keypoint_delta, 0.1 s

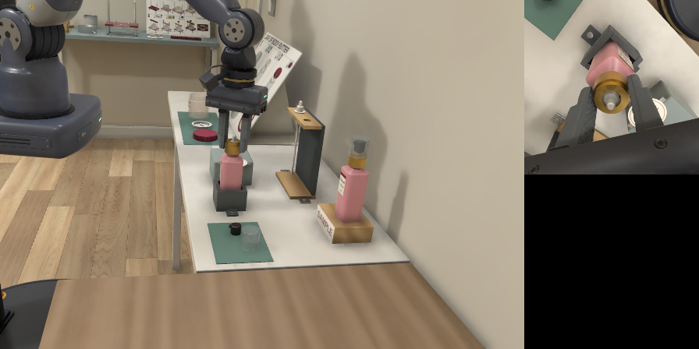R -28 327 921, 0 100 0, -94 0 33, 32. Base. Camera 464, 3 39 92, 100 -9 0

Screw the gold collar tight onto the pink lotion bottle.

R500501500469499510530499489 B500500500
